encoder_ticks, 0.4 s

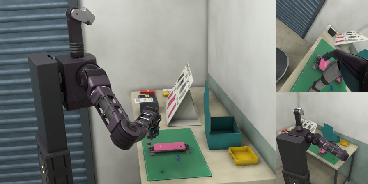R joints -3 65 -25 134 64 -53 -18, 311 -166 891, 0 0 -100, 45 89 0, 81, tips 13 -11 103, 20 89 104, 5 90 105, -9 34 56, -18 32 50. Torso joints 723. Base. Camera -371 -1667 1681, 37 87 -31, 91 -40 -5
2011,2789,1769,3569,2775,1443,1844,81,13,-11,103,20,89,104,5,90,105,-9,34,56,-18,32,50,723,0,0,2048

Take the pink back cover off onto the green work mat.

2001,2797,1773,3574,2774,1452,1846,81,13,-10,103,20,89,104,5,90,105,-9,34,56,-18,32,50,723,52,3,2119
